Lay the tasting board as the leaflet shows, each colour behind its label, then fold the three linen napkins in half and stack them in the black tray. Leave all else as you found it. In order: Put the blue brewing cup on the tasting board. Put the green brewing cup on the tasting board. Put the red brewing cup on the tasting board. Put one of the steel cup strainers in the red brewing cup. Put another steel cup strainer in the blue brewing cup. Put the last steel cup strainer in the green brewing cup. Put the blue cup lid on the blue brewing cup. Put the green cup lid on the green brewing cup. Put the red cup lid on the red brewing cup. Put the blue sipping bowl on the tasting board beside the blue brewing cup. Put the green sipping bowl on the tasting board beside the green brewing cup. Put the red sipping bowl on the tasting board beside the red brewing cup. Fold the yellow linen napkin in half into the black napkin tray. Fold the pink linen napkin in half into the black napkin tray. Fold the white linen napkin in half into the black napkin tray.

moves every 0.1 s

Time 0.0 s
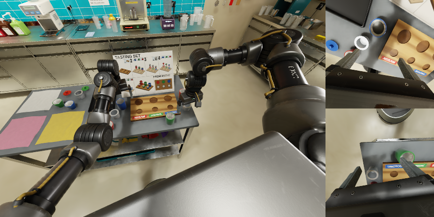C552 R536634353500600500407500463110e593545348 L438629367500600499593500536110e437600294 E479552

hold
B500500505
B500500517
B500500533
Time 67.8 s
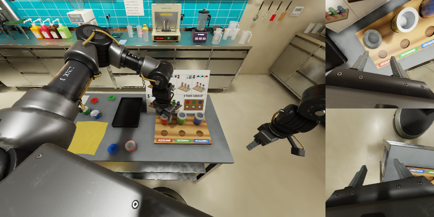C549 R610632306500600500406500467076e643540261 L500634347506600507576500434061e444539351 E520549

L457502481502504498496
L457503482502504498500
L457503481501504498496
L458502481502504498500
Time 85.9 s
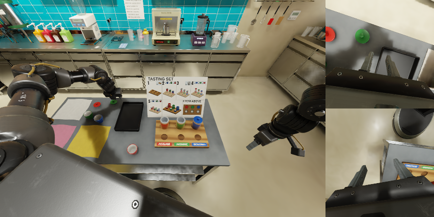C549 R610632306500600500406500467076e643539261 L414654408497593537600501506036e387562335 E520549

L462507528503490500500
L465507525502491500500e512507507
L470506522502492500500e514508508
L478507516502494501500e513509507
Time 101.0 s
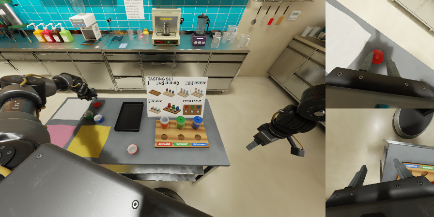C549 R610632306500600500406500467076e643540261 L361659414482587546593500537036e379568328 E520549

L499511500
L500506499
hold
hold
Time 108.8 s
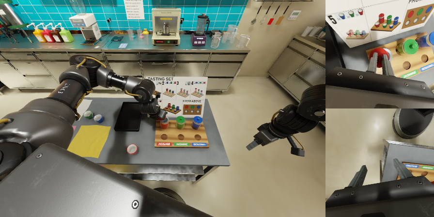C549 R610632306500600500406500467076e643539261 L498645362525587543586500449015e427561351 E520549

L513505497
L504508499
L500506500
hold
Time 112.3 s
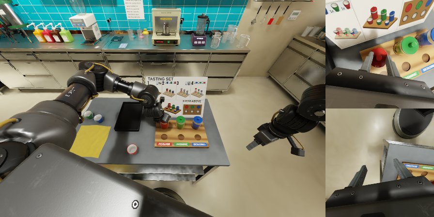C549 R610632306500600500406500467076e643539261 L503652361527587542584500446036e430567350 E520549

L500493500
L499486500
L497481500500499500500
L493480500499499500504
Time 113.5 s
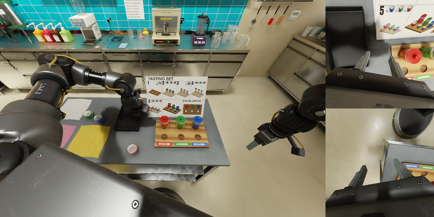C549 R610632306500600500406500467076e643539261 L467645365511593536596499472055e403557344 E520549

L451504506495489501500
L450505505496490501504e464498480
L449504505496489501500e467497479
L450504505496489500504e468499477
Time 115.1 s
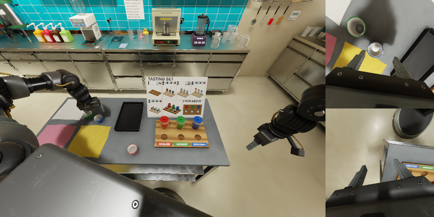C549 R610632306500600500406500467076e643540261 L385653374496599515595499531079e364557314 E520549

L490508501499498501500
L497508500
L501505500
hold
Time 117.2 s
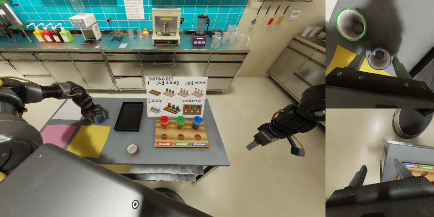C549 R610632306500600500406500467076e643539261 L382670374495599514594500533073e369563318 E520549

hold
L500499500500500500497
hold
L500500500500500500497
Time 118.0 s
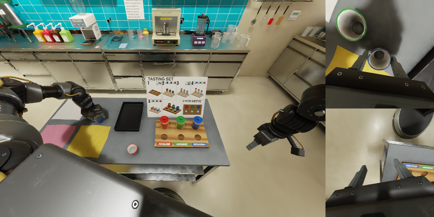C549 R610632306500600500406500467076e643539261 L382670374495599514594500533061e369563319 E520549

hold
L500500500500500500497
hold
L500500499500500500497
hold
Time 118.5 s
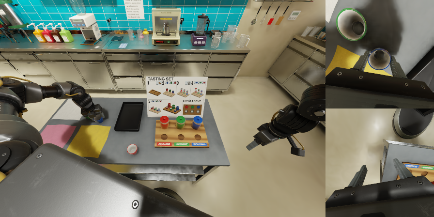C549 R610632306500600500406500467076e643539261 L382670374495599514594500533058e369563318 E520549

hold
L500500500500500500497
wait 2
L500494500
L500487500
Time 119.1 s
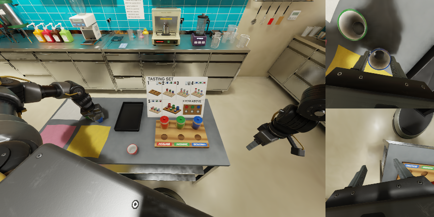C549 R610632306500600500406500467076e643539261 L382668373495599514594500533058e368562318 E520549

L501480500
L502475499
L508476496500502500500
L517479493500505500500
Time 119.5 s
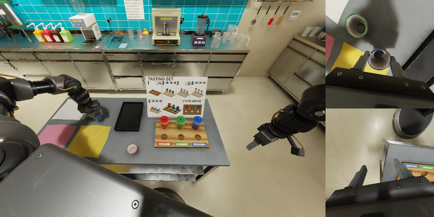C549 R610632306500600500406500467076e643539261 L385658373496599514595500531058e366559315 E520549

L530487488500508500500
L539495483500510500500
L544498482500510500500
L544499481499511500500e508497511
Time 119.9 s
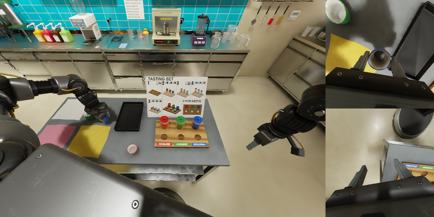C549 R610632306500600500406500467076e643539261 L399656367497599515598500519058e366558316 E520549

L544500481499511500500
L545499482500511500500
L545499481500511500500
L544499481499511500500
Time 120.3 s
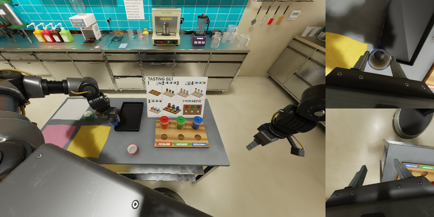C549 R610632306500600500406500467076e643539261 L421655357499599515600501500058e372559322 E520549

L545499481499512499500
L544499481500511499500e525500522
L544499481500511500500e528502524
L543498482500511500500e533502524
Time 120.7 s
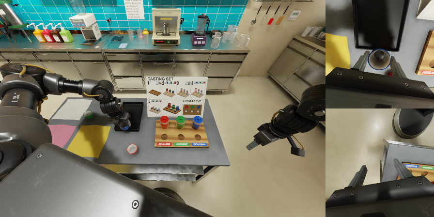C549 R610632306500600500406500467076e643539261 L439655350502599515599500485058e383560332 E520549

L544499481499511500500
L544499481500511500500
L544499481500511500500
L544499483500511500500
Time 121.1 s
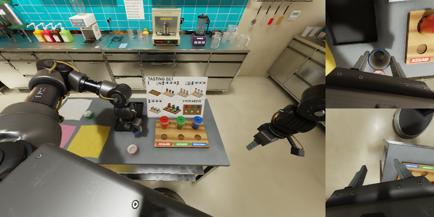C549 R610632306500600500406500467076e643539261 L461655341505599514594500466058e401562343 E520549

L545500486499509500500
L545500491499506499500e550501514
L543500495500504499500e544507510
L540500499500503500500e533535501
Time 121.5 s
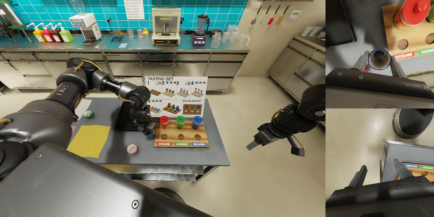C549 R610632306500600500406500467076e643539261 L480654338506599513591500458058e421563350 E520549

L540501500500502500500e531544497
L542502500500502500500
L547501500
L548500499501502500500e549497501
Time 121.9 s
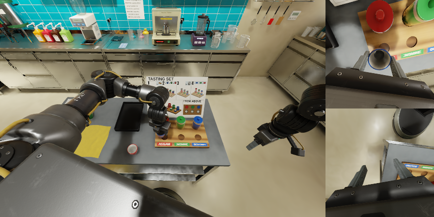C549 R610632306500600500406500467076e644539261 L500655338506599513589500455058e439575349 E520549

L548500498e549485501
L548501499500502499500e550477499
L547500500500503499500e547484495
L547500500500503500500e544495491
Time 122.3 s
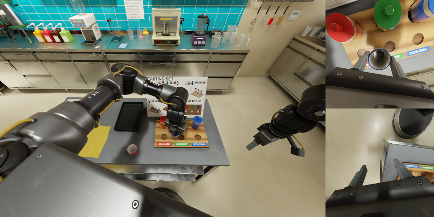C549 R610632306500600500406500467076e643539261 L519656338507599513588500452058e460569349 E520549

L546501499500502500500e542500488
L548501499500502499500e542499486
L547500499500503499500
L546500499
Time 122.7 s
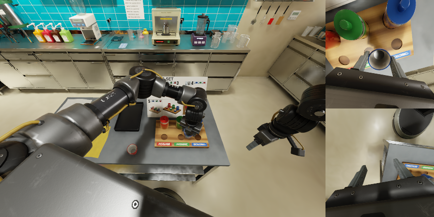C549 R610632306500600500406500467076e643539261 L539656337507599512586500449058e479568342 E520549

L543501499501502500500
L538501499501502499500
L528504500
L516510503500501500500
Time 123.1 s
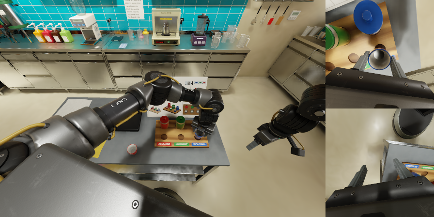C549 R610632306500600500406500467076e643539261 L556657337508599512585500447058e493569334 E520549

L507513503
L502511503
L499507502
hold
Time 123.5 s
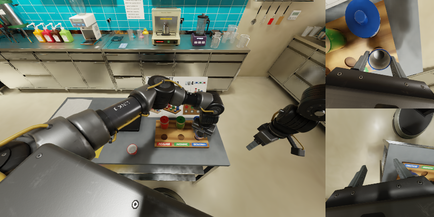C549 R610632306500600500406500467076e643539261 L558662338508599512585500447058e496572332 E520549

hold
hold
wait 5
L500502501
L500505502
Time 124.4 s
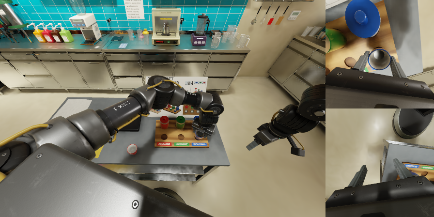C549 R610632306500600500406500467076e643539261 L558662339508599512585500447058e496572332 E520549

L500506501
L500506500
L499506500
L499505500
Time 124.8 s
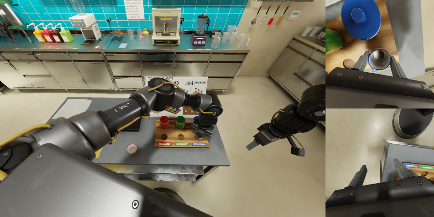C549 R610632306500600500406500467076e643539261 L558665339508599512585500447058e496574331 E520549

L500504500
L500503499
L500502499
L500501500
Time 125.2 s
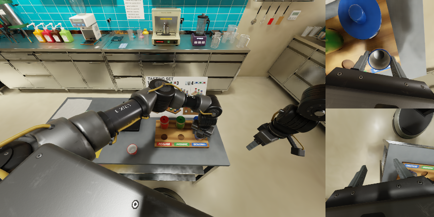C549 R610632306500600500406500467076e643539261 L558667339508599512585500447058e496575331 E520549

hold
hold
L500500500
L500500500500500500520
hold
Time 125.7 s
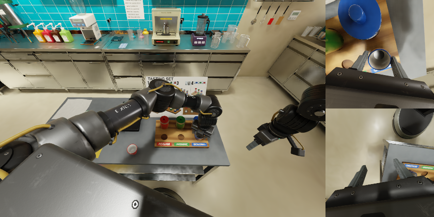C549 R610632306500600500406500467076e643539261 L558667339508599512585500447064e496575331 E520549

hold
hold
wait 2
L500493500
L499486500
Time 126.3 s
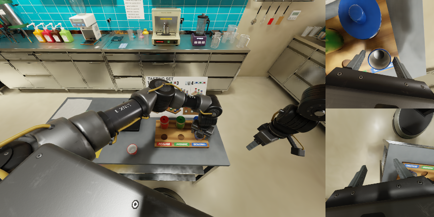C549 R610632306500600500406500467076e643539261 L558666339508599512585500447078e496574331 E520549

L497480500e495484507
L494478500
L482483501500499500500
L470489500500498500500
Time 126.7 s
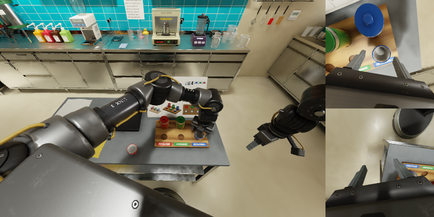C549 R610632306500600500406500467076e643539261 L554657339508599513585500447078e491569336 E520549

L459495500500498500500
L452498501500498500500
L450499500500497500500e458493520
L450499499e462485517
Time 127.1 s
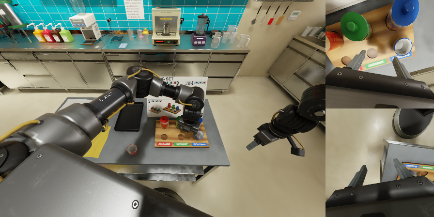C549 R610632306500600500406500467076e643539261 L535656339508599513587500450078e474567344 E520549

L451499499499498501500e461491514
L450500499499497501500e457498512
L449500500499497500500e452507509
L449499501500497500500e447519505
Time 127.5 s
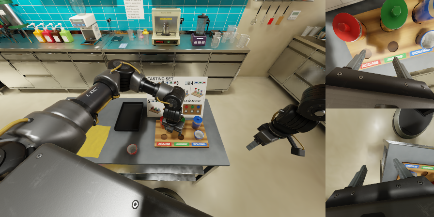C549 R610632306500600500406500467076e643539261 L512655339507599513589500454078e454566350 E520549

L451499500e448529499
L450500500500498501500e449524496
L450500500500497501500
L452499500500497500500e453491497
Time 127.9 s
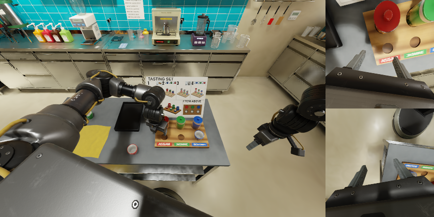C549 R610632306500600500406500467076e644539261 L494655339507599513590500456078e432575349 E520549

L452499500500498500500e455476498
L451499503499497501500e456471496
L452500508499495501500e456472493
L454500513500492500500e454480488
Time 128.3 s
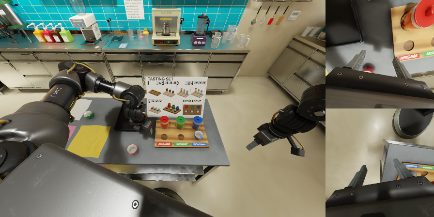C549 R610632306500600500406500467076e643539261 L469655340506599514592500462078e412564347 E520549

L454500516500491500500
L455500517500491500500
L454501518500491500500
L454500519500491500500
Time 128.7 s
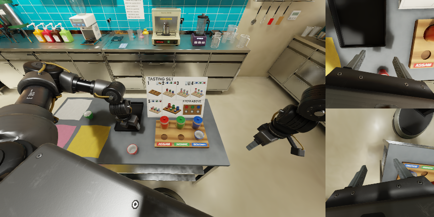C549 R610632306500600500406500467076e643540261 L449655348504599515597500475078e391561338 E520549

L454500519500491500500
L454500518500492500500e468495475
L454501518500491500500e470493476
L454500518500491500500
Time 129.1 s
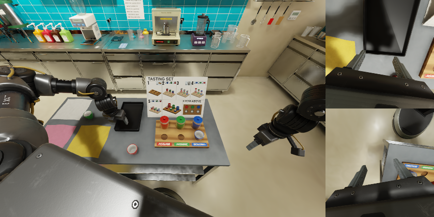C549 R610632306500600500406500467076e643539261 L429655356502599514599499488078e376559327 E520549

L454500519500491501500
L455500518501491501500
L455500518501492500500
L454500518500492500500
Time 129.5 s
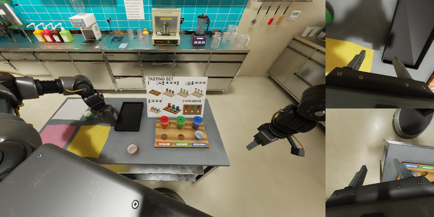C549 R610632306500600500406500467076e643539261 L411655363500599515600500500078e368558318 E520549

L455500518500491500500
L454500519500491500500
L454500519501491501500
L454501518501491501500e498497498
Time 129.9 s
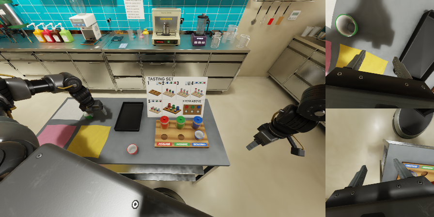C549 R610632306500600500406500467076e643539261 L388655372498599514599500515078e364558314 E520549

L455501517500491500500
L456500518500492500500
L461500516500493501500
L465500514501493501500
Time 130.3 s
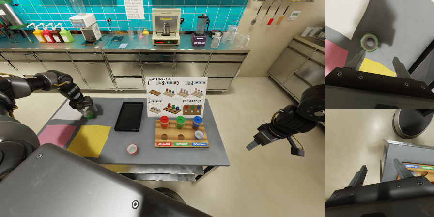C549 R610632306500600500406500467076e643540261 L369656379497599514596500527078e366559315 E520549

L473502510501494501500
L481503508500496500500
L490506505500498500500
L497508501
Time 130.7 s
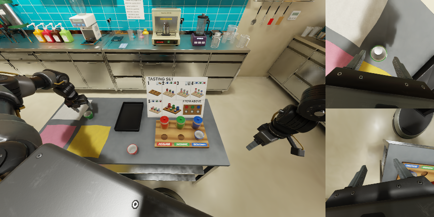C549 R610632306500600500406500467076e643540261 L360657383496599514594499533078e369560319 E520549

L500505500
hold
hold
L500506499
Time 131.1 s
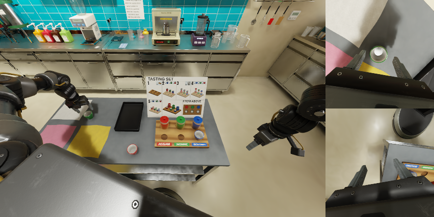C549 R610632306500600500406500467076e643540261 L360659383495599514594500533078e369561319 E520549

L500514499
L499520499
L500521500
L500518500
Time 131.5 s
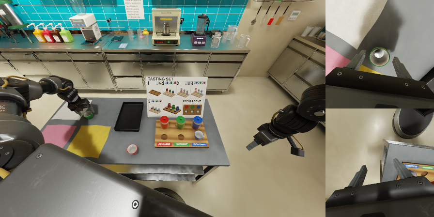C549 R610632306500600500406500467076e643540261 L359666383495599514594500533078e371565320 E520549

L500513499
L500506499
hold
L500500500
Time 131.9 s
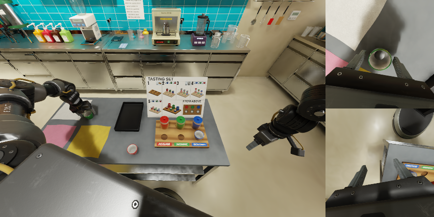C549 R610632306500600500406500467076e643540261 L359670382495599514594500533078e372567321 E520549

hold
L500500500500500500497
hold
hold
L500499500500500500497
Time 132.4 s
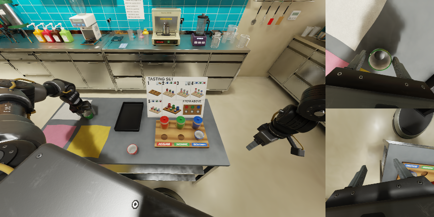C549 R610632306500600500406500467076e643540261 L359670382495599514594500533072e372567321 E520549

hold
L501500500500500500497
hold
L500500500500500500497
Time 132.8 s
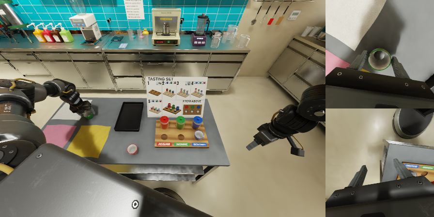C549 R610632306500600500406500467076e643540261 L359670382495599514594500533066e372567321 E520549

hold
L500500499500500500497
hold
L500500500500500500497
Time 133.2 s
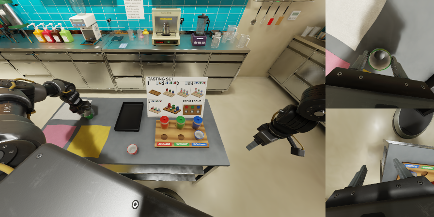C549 R610632306500600500406500467076e643540261 L359670382495599514594500533060e372567321 E520549

hold
L500500500500500500497
hold
L500499500500500500497
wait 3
L500500499
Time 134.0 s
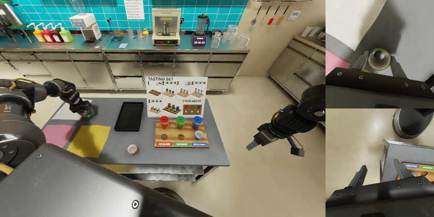C549 R610632306500600500406500467076e643540261 L359670382495599514594500533059e372567321 E520549

L500496499
L500490500
L500483500
L501476499e493484495
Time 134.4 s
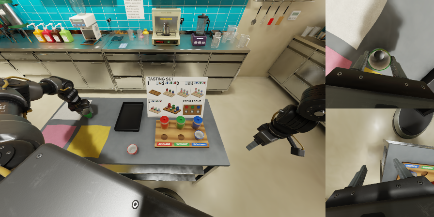C549 R610632306500600500406500467076e643540261 L359665382495599514594500533059e371565320 E520549

L506474498500501500500
L514477494500503500500
L524484489500505500500
L535492485500507500500
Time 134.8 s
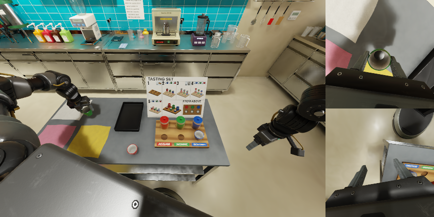C549 R610632306500600500406500467076e643540261 L365657380496599515596500529059e366559316 E520549

L543497481499509500500
L545499481500510500500
L545500480500510500500
L546499480499509499500
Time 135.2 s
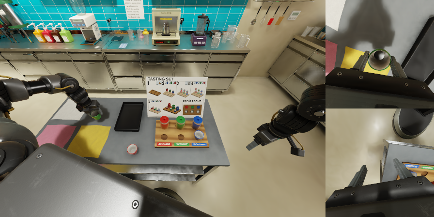C549 R610632306500600500406500467076e643540261 L387656371497599515599501513059e364558312 E520549

L546499480499509499500e504499506
L544500480500509500500e506499508
L544499480500509500500e507498510
L545499480499510499500
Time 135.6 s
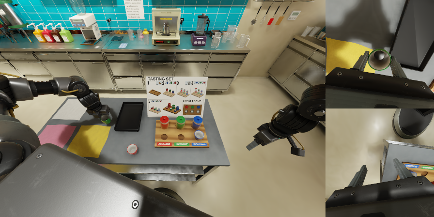C549 R610632306500600500406500467076e643539261 L407655362500599515600500499059e366558316 E520549

L545499481499510499500
L545499480500509500500
L545499480500509500500
L544499481500509500500
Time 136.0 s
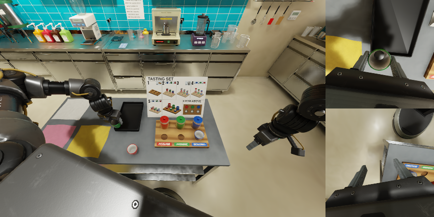C549 R610632306500600500406500467076e643539261 L427655354502599515599500485059e373559323 E520549

L545499480500510500500
L545499480499510500500e530503526
L545500480499509500500e537501528
L545499480500509500500
